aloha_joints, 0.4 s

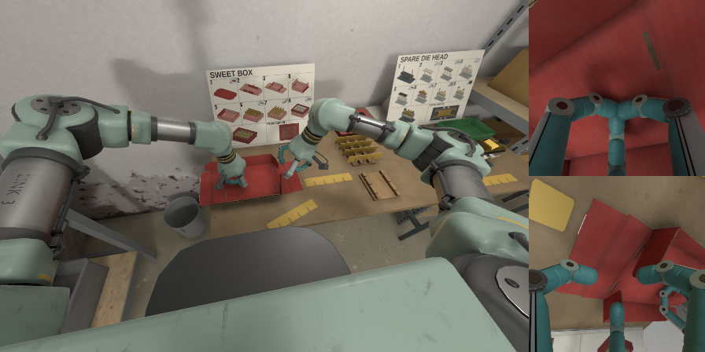R joints 69 47 -74 105 115 -92 -8, 477 -165 893, 0 36 -93, -1 93 36, 48, tips 0 -32 132, 28 16 133, -28 16 133. L joints 93 15 -117 94 111 -64 5, 487 13 840, 1 -16 -99, -3 99 -16, 0, tips 0 7 131, 6 -2 131, -4 -2 131. Torso joints 368. Base. Head -10 53. Camera 95 -13 1395, 59 -10 -80, -17 -99 0
[1.622, 0.269, -2.043, 1.635, 1.930, -1.116, 0.096, 0.00, 0.000, 0.007, 0.131, 0.006, -0.002, 0.131, -0.004, -0.002, 0.131, 1.197, 0.816, -1.285, 1.838, 2.010, -1.603, -0.139, 0.34, 0.000, -0.032, 0.132, 0.028, 0.016, 0.133, -0.028, 0.016, 0.133, 0.368, 0.000, 0.000, 0.000, -0.172, 0.929]

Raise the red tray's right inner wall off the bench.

[1.597, 0.263, -2.045, 1.616, 1.917, -1.104, 0.083, 0.13, 0.000, -0.010, 0.118, -0.018, 0.011, 0.108, 0.019, 0.011, 0.109, 1.204, 0.794, -1.355, 1.774, 1.947, -1.683, -0.125, 0.33, 0.000, -0.032, 0.132, 0.028, 0.016, 0.133, -0.028, 0.016, 0.132, 0.368, 0.000, 0.000, 0.000, -0.172, 0.929]
